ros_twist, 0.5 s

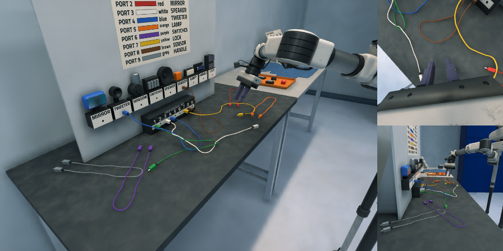R 728 66 116, 24 40 -88, 86 -52 0, 27. Base. Camera 285 956 497, 57 -67 -47, -77 -63 -4

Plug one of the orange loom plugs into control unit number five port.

twist: {linear: {x: -0.070, y: -0.164, z: -0.049}, angular: {x: 0.00, y: 0.01, z: 0.75}}
gripper: {position: 0.027}
cmd_vel: {linear: {x: 0.000, y: 0.000}, angular: {z: 0.000}}
